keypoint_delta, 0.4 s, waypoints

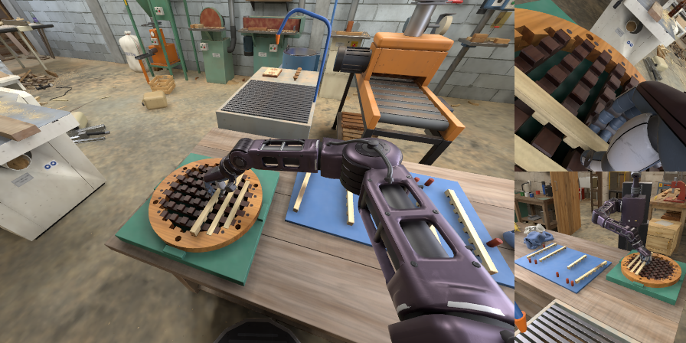R -130 458 366, -2 100 -2, -95 -1 32, 12, tips 12 26 104, 20 50 106, 5 51 105, -9 36 47, -18 35 43. Base. Camera 535, 0 70 71, 100 0 0

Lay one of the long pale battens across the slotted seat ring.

R501490495488501513510501505t501510497i499494498m500496498r500499500l500500500 B500500500
